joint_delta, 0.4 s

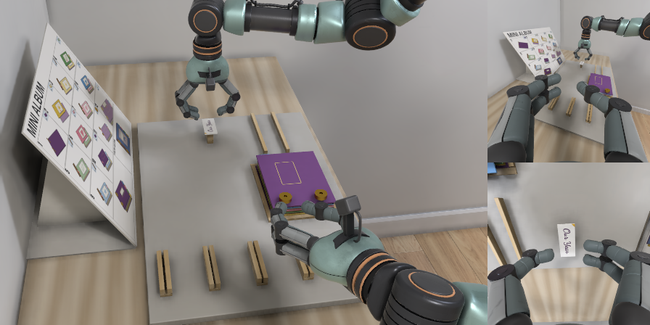R joints 26 31 63 28 -92 -13, 521 -493 878, 0 0 -100, 100 -1 0, 39, tips 0 -29 130, 12 28 131, -12 28 131. L joints -1 5 106 79 -76 19, 474 40 1045, 28 -94 -20, -96 -29 0, 23, tips 0 21 145, 12 -20 146, -12 -19 146. Torso joints 812. Base. Camera 669 601 1554, -17 -79 -59, -98 19 3

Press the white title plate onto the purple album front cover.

R501486455493542485501t500500500i500500500m500500500 L500500500500500500501t500500500i500500500m500500500 B500500500
